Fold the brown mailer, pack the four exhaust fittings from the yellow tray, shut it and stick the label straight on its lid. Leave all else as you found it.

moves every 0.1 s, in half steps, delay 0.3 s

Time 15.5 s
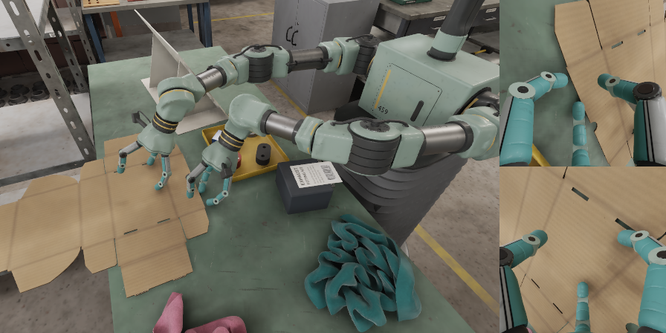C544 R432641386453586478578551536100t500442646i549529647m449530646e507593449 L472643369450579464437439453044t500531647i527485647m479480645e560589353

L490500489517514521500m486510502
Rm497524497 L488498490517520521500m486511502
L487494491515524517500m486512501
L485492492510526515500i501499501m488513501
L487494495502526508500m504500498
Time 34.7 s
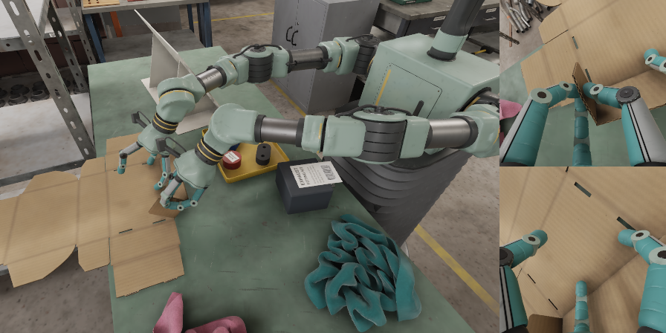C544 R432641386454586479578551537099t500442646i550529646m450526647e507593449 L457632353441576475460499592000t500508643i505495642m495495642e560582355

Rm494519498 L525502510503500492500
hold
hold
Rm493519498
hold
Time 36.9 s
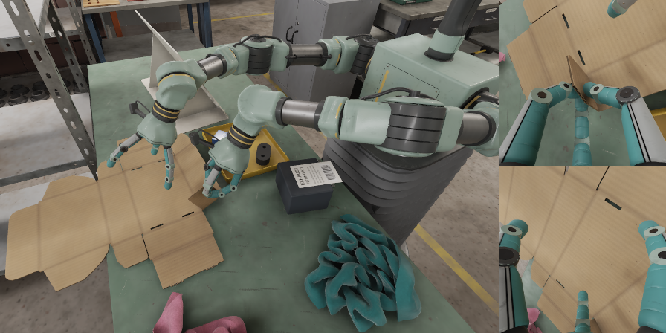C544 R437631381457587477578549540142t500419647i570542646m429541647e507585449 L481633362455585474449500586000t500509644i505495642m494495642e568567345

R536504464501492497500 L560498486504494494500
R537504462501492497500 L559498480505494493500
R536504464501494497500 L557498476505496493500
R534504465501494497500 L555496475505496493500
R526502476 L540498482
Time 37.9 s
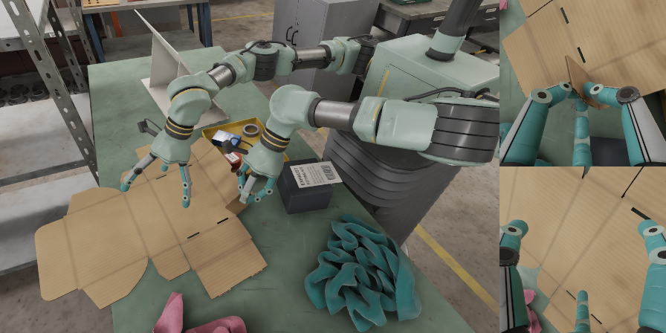C544 R448633367462589475575545548142t500419647i571541646m429541647e510586440 L501632357463590475442500582000t500509644i504495642m494495643e577560332

hold
hold
R504496503
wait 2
R503522505498502501500
R504546507
R504558507500502500500
R503550505
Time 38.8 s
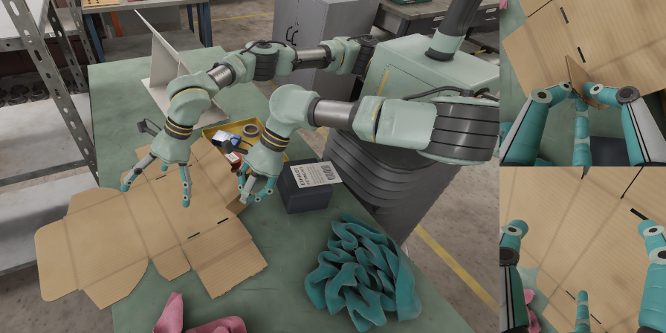C544 R448633367462589476575545549142t500419647i571541646m429541647e511585440 L501632357464590474442500582000t500509644i504495642m494495643e577560333

R504540503 L501500497
R504538503 L498502496
R504540503
Ri498502500m501502500 L495502498t500483489
Ri498504500m501504500 L487502491503504496500
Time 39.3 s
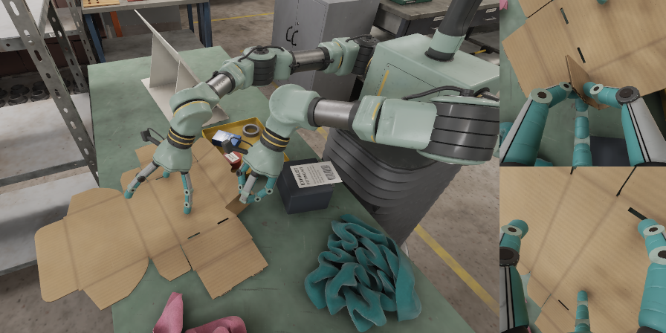C544 R448640368462589476575545548142t500419647i571540646m429540647e510590442 L501632357464590474442500582000t500509644i504495642m494495643e577560333

L474500484505508493500
Rm501506500 L464498478508510489500
Ri497506500m501506499 L457502472509508487500
Rm502507499 L456508470509504487500
Ri497507501m502508499 L456512470509502487500
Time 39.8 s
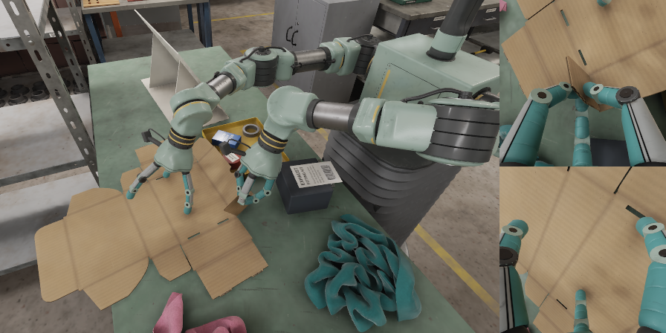C544 R449641368463590476576544548142t500419647i572537646m429536647e510591441 L500633356464590476444500583000t500509644i504495642m494495642e577562333

Ri497508501m502509499 L456518470509500487500
L457522472507500488500
Ri496509500m502510499 L470520479505500491500
Ri496509499m502510499 L484512490
Ri495510499m502511499 L508496503498500501500
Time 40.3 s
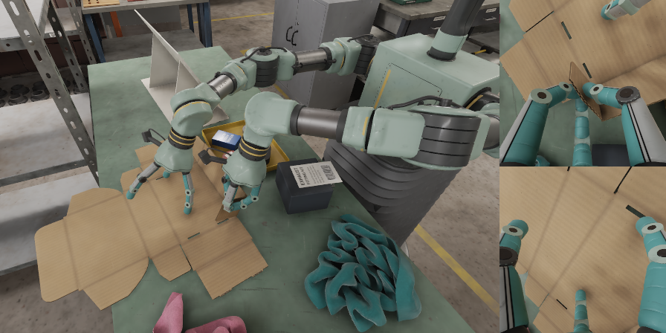C544 R449641368463590476575544548142t500419647i572537647m430537647e510591440 L491634351474595484446499584000t500508643i504495642m494495642e571568337

Ri495510499 L529484517495500507500
Ri495510499m502511499 L546480526494500510500
Ri495510499m503511498 L551484531494500510500
Ri495511499m503511498 L540490523495502507500
R503536501m504511498 L522496513497500504500
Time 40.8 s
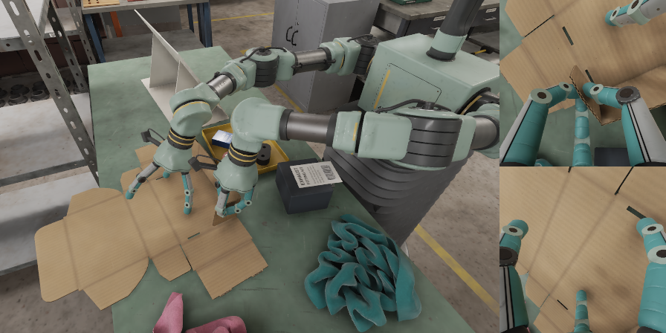C544 R448641368463590476576544548142t500419647i571539647m429538647e510590440 L490634351476596485446500584000t500508643i504495642m494495642e571568338

Rm504512499
Ri494511500
hold
hold
Lt500491495i490507493m510506493
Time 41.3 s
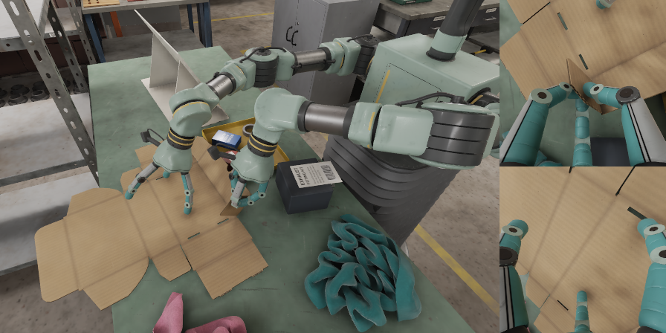C544 R448641368462590476576544548142t500419647i571540646m429540646e510590440 L497632355471594481446500584000t500509644i504495642m494496643e575563333

Rm505512499 Lt500499500i499500500m501500500
Ri493511500 Lt500501500i501499500m499499500
Lt500502500i502499500m498499500
Ri493511499
Rm505512498 Lt500501499m500500499
Ri492511499
Li501500500
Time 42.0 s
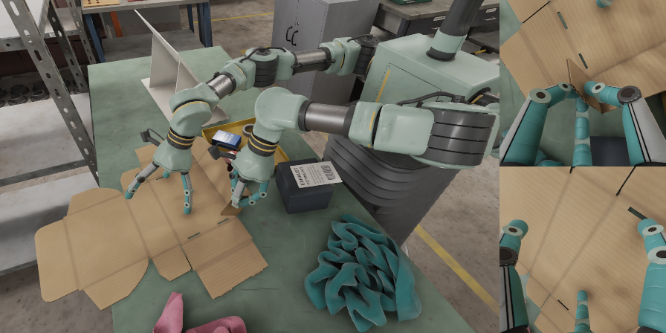C544 R448640368462589476575545548142t500419647i571540647m429540647e510590440 L497632355471594482446500584004t500511645i506493643m491494644e575563333

Rm506512499 L504500503502492504500t500502500i503500500m499500500
L508504503506474508500
L513508505511458513500t500505501i508498501m496498501
Ri491511500m507512499 L516512505514448515500t500505502i508497503m494497503
L516512505515446517500t500506502i508497503m492496503
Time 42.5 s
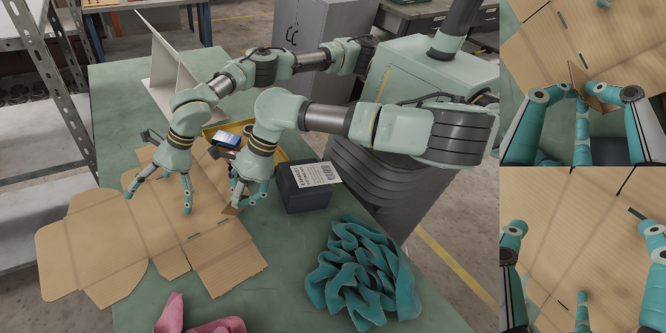C544 R448641368462589476575545548142t500419647i571540646m429540646e510590440 L497632355471594482446500584006t500512644i507493643m491494643e575563333

Rm507512500 L516512505517446516500t500505502i506498503m492496503
Ri491511501 L515510504517446516500t500504501i504498501m492497502
Rm508512500 L513510505517446516500m493497502
Ri490511501 L512508505516446514500t500502500i502499500
L511508504518446513500
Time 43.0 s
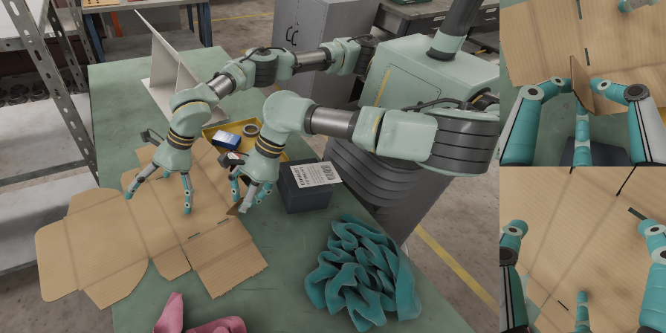C544 R448641368462589476575545548142t500419647i571540646m429540646e510590440 L500634355467592480422486561023t500520646i516490646m483490646e577564330

L508506503520446513500
Rm508512500 L506504504520446513500m498502500
L504504504520446513500
R504540503m509512500 L503502505521444512500m498505499
Ri489511501 L501502506521444510500m497505500
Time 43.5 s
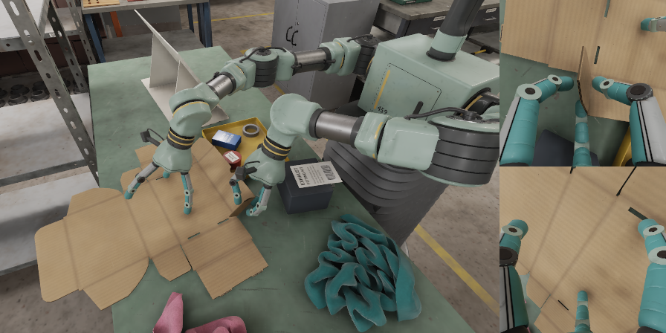C544 R448640368462589476575545548142t500419647i571541646m429540646e510590440 L503636356466592478407471525031t500523646i519489646m479485647e578566328

R504542503 L498500505521444510500
R504544503 L496500506520444508500
Ri488511500 L497500504521444507500m495506500
R504546504 L498498501521446507500m496506500
Ri488511500 L498498501522446505500
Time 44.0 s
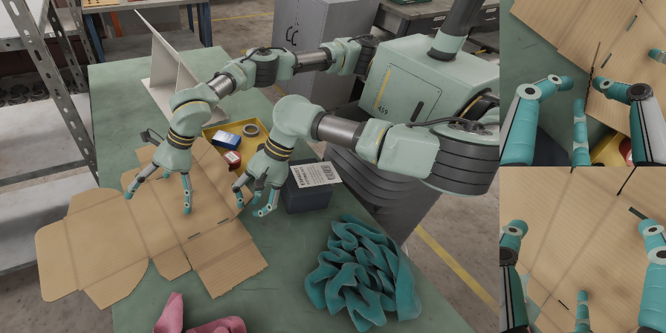C544 R448640368462589476575545548142t500419647i572541647m430540647e510590440 L504637356467592479409463480030t500523646i519489646m480486647e578570327

L496496500522444505500
Ri487511501 L496496500521444503500m500504499
L491494500522444500500
Rm510513499 L488494499523446497500m500504500
L485492496523448493500t500499500m500504500
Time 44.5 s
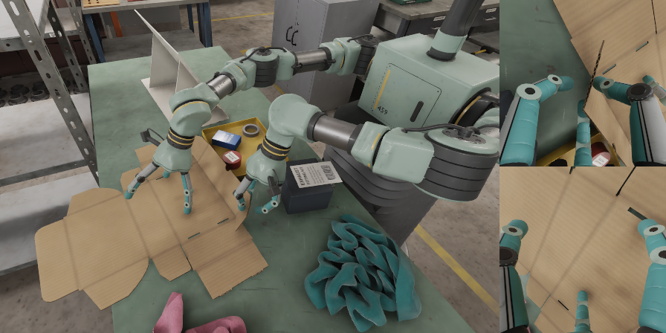C544 R448641368462589476575545548142t500419647i571540646m429540647e510591440 L504637356472594481427466441031t500523647i519489646m478489647e577572327

L479492493524448486500m500504500
Rm511513500 L468492485522458480500m499503500
L454492474520474477500m499503500
Ri486512501 L452492470513494485500t500500499i502499500m497502500
Rm512513500 L463490474499510498500m496502500
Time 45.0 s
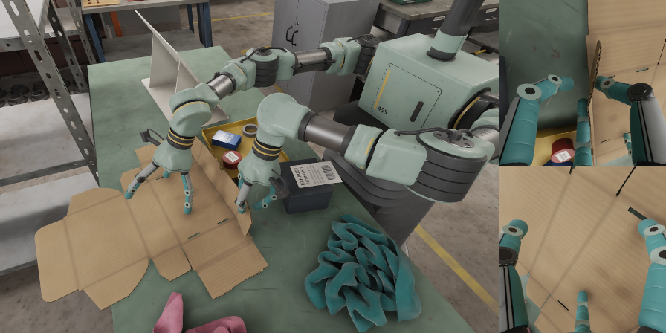C544 R448641368462589476575545548142t500419647i571540646m429540646e510591440 L502635356480597487450478416030t500524647i519489646m480489647e575574329

L474490479488520512500t500502499i503498500m493502500
Rm512513501 L480488483479524521500t500503500m491504500
Ri485512501 L479492481477524525500t500504500i503498500m488506500
Rm513513501 L475496481476524528500m487508501
L471508478478520527500t500503500i503499500m486509501
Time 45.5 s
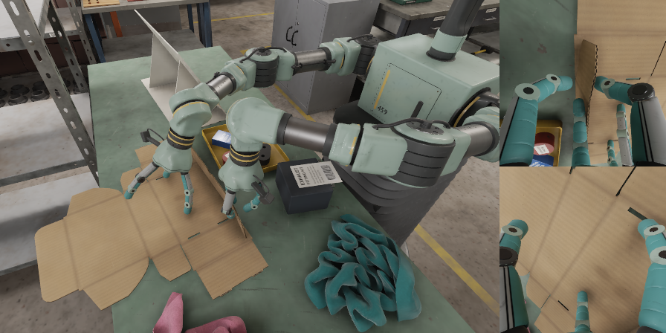C544 R448641368462589476575545548142t500419647i571540646m429540646e510590440 L496634352489599492454488412032t500524646i521488646m484483646e569575336

L468522476480514523500m486510501
L471528478487508518500m486511501
Ri486512501 L479524486m490508501
Rm510509500 L490512494496502504500m494505501
Ri487512501
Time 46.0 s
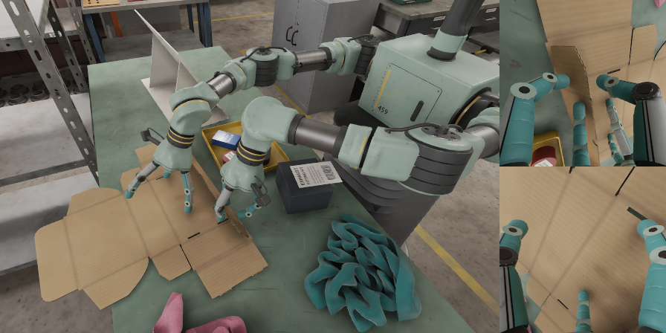C544 R448640368463589475576545548142t500419647i570540647m431543647e510591440 L491634348470593481445467423042t500529646i525486646m475484646e572575331

R502546499m510509500 L501496497m494504502
R502544499m509508501 L514478506
R502542499 L530450516t500506501i505496501m489500502
R503540501i487511501m509507501 L546422529499502498500t500506500m490499501
Rm509506501 L566422530500512491500i504497500m491499500
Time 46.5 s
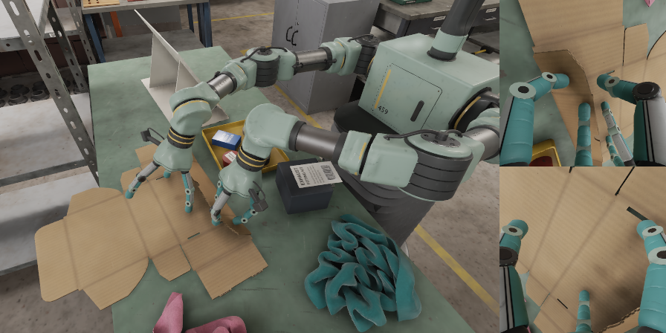C544 R448640368463590476575544548142t500419647i570541647m432543646e510591440 L490635347465591479446462425044t500529646i525486646m472487646e573576330

Rm508506501 L588450525501530479500m495499500
R503538501m508505501 L605490513502544468500m504496500
L612520505503552461500m508495499
Ri488510500m508504501 L593528499503546465500m508496499
L560522499502530477500
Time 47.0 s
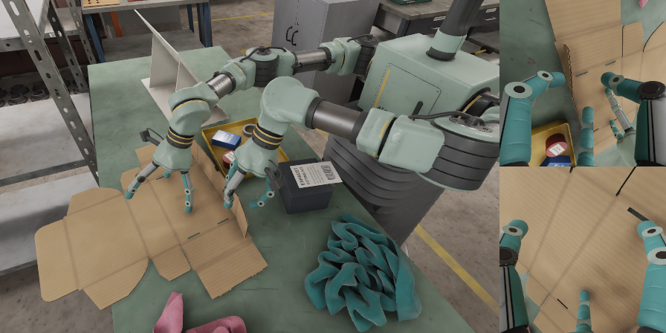C544 R448640368463590476575544549142t500419647i569541647m431543647e510590440 L499624352468593480440464428058t500535646i530483647m461487647e578567327

Ri488509500m507503501
Ri489509501 Lm501500500
Ri489509501m507502502
hold
Rm507502502
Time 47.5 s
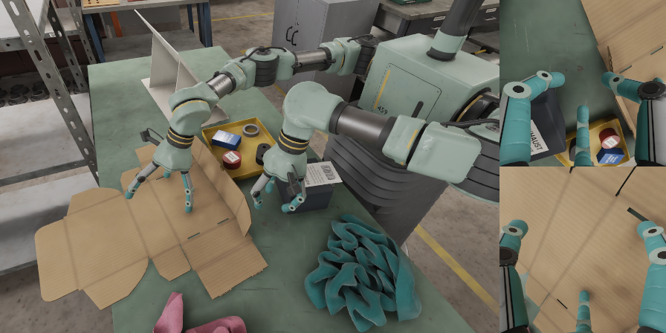C544 R448640368463590476575544549142t500419647i569541647m431543646e510590440 L516627353482598488418479448055t500535646i530482646m469482646e585565320

Ri490509501m507502502
hold
Ri490508501m506501502 L498498501
hold
Ri491508500
R502538499m506501502
Rm506501502
hold
Ri492508501 L500504500
Ri493508501m506500502 L496526497
L496550496
Rm506500501 L492570493
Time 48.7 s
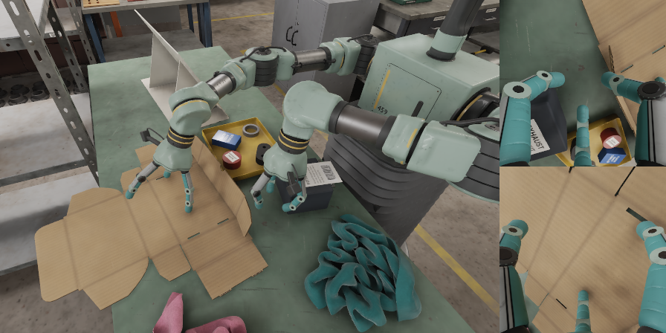C544 R448640368463590476575544549142t500419647i569541647m430541647e510590440 L516627353483598488417479448054t500535646i530482646m469482646e585565321

L488574490500502500500
Ri493508500m505500501 L469558482
L448536477
L427512487
Ri493509500 L419494509
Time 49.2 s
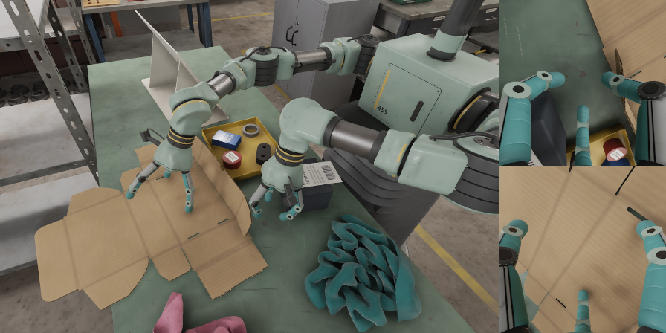C544 R449640368463590476575544550142t500419647i569540647m431541647e510590440 L516637352483598489417479448054t500535646i530482646m469482646e583571320

Rm504500502 L422486536t500497500i495503499m505503499
Ri494509500 L435484553t500492498i490506497m510506497
L452488555t500488497i485509495m515509495
L469490545i489507496m511507496
Rm504500502 L479492535t500490497i489507496m511507496
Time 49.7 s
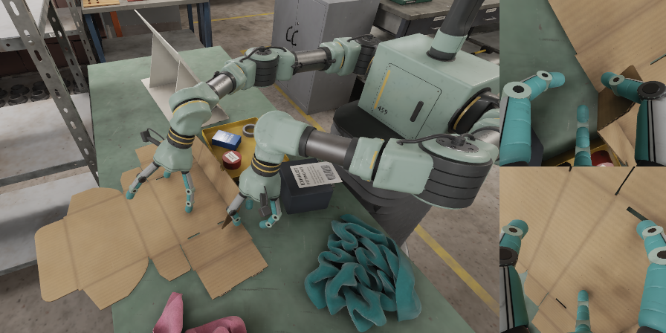C544 R449640368463590476575544550142t500419647i569540647m431541646e510590440 L503640351483598489417480448053t500535646i529483646m470483646e575575327

L486492527t500491498i491505498m508507497
Rm503500502 L489492523t500491498i493504498m507507498
Ri495509499m503500501 L491494522i490505497
L493494517t500493499i493506497m504503500
Ri496509499 L495496516t500494499i494505498
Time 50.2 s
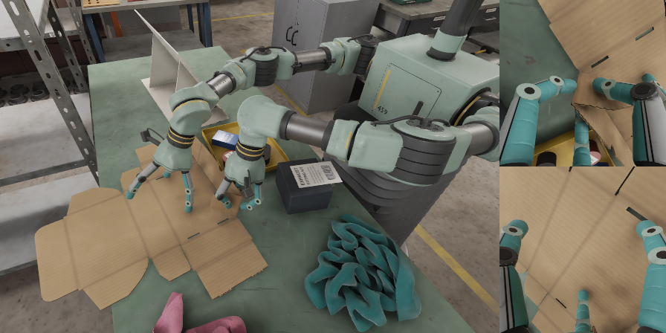C544 R449640368464590476575544550142t500419647i569540647m431541647e510590440 L496638360483598488417479448021t500522643i515491642m487490641e569575337

Rm503500501 L496496511t500494499i496505498m503502499
L496498511t500494499i495505498m504503499
L498498510t500494498i494505497m504503498
Rm502500501 L496498511t500493498i493506497m504503499
Ri497509500 L496498511t500492497i493505496m505505497
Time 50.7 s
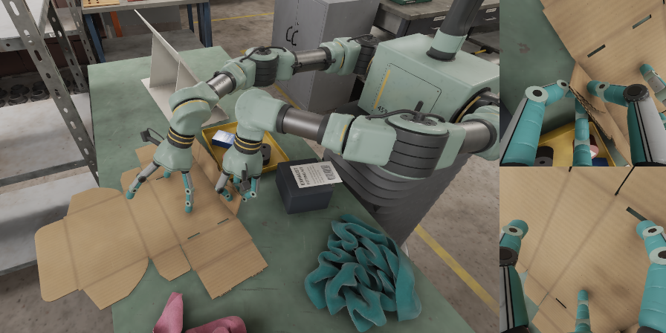C544 R449640368464590476575544550142t500419647i569540647m431540647e510590440 L495637363483598488417479448006t500515643i508495641m493494641e568574340

L496498511i492505496
Ri497509499 Lt500491496m505506496
Rm501500500 Lt500492497m504505498
L500496509t500494498i495504498m502504499
Rm501500500 L502490508t500496498i497503498m501502499
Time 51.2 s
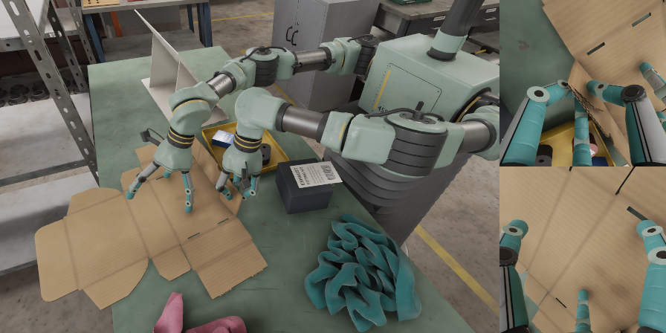C544 R449640368464590476575544550142t500419647i570540647m431541647e510590440 L494637364482598488417479448004t500514644i508495642m495495641e567574341

Rm500500501 L504486507t500498499i499501499m500501499
Rm500500501 L505480506t500499499i499500499m500500499
L510468506t500500499i501500499m499500499
L516454505t500499499i499501499m501501499
Rm500500499 L521436505t500500499i501500499m500500499
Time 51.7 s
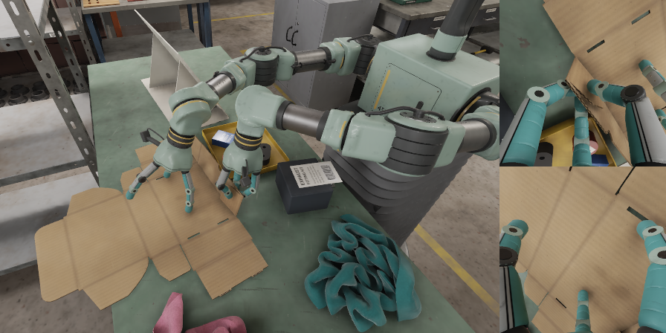C544 R449640368464590476575544550142t500419647i569540647m431541647e510590440 L495636365482598488417479448006t500515645i508494643m494494642e567574341

Ri499510499 L520428499499498503500t500503499i503499500m497499500
Ri499510498 L498448470495496512500t500510501i512494502m487494503
L470476435491492522500t500510502i513493503m485493504
Rm500501501 L447502406486488531500t500508502i511494503m487494504
Ri499510498m500501501 L438512392486486536500i507497502m492497502
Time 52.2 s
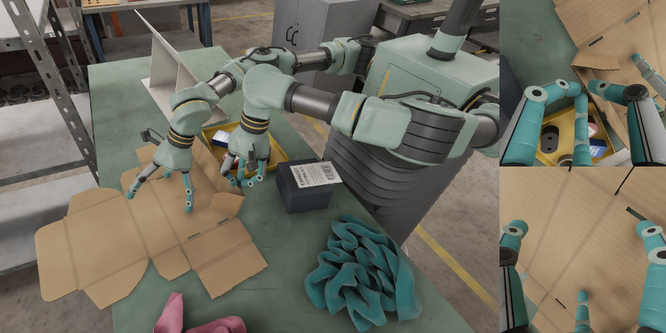C544 R449641368463590476575544550142t500419647i569540647m430540646e510590440 L498625366481598488417478448010t500517644i510493643m492493642e570567340

L435514392486486538500
Ri500510498 L437512391486486538500t500501500i502499501
L438512392484486539500
L436512393484486539500
Ri500510498m499501500 L435522396485488537500m499499501
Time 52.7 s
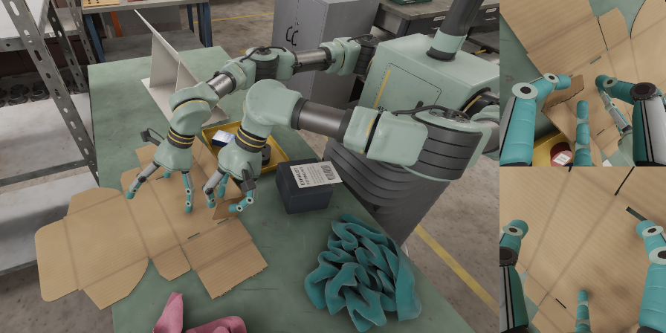C544 R449640368464590476575544550142t500419647i569540647m430540647e510590440 L485625345460588476431454444038t500527646i524487646m477487646e574570332

L435534400486490531500
L438556415491494522500
Rm498501500 L444572432494496514500
Ri501510498 L459562458
L479538479
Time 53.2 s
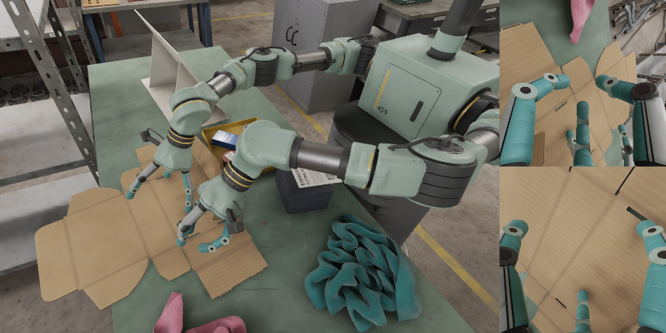C544 R449640368464590476575544550142t500419647i569540647m431540647e510590440 L472630323443574464449434445040t500528646i524486647m476486647e573581328

hold
Ri501510497m498501499
hold
hold
L493524504495500498500
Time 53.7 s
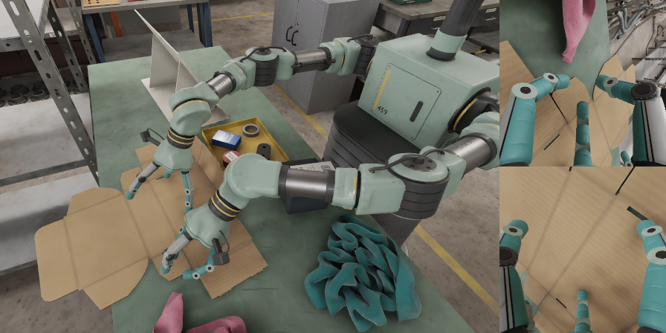C544 R449640368464590476575544550142t500419647i570540647m430540647e510590440 L467637318441572463452432445040t500528646i524486647m476486647e571588330

L488542508489500496500
L483546520
L481528525498500501500
Rm499502499 L485508523510500506500
L492498515520500513500
L496492506529500519500i499497500
